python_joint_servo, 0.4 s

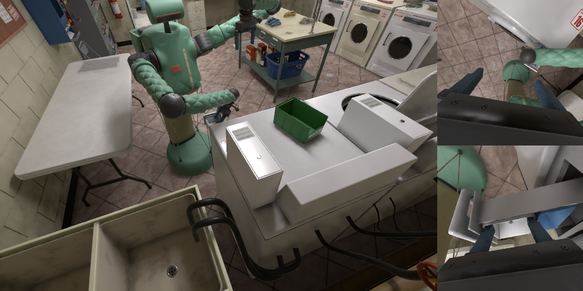R joints 92 11 -112 116 -79 99 -148, 489 33 833, -18 -54 -82, 95 -31 0, 69. L joints 131 59 -95 126 -56 101 -110, 518 244 1288, 0 0 -100, 0 -100 0, 110. Torso joints 633. Camera 1363 -596 1713, -56 40 -73, 62 78 -5
right.servo_j([1.612, 0.199, -1.962, 2.024, -1.387, 1.725, -2.584])
right.gripper.move(0.069)
left.servo_j([2.280, 1.024, -1.660, 2.200, -0.971, 1.766, -1.920])
left.gripper.move(0.110)
torso.move(0.633)

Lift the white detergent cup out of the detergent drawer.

right.servo_j([1.636, 0.207, -1.934, 2.039, -1.354, 1.746, -2.582])
right.gripper.move(0.072)
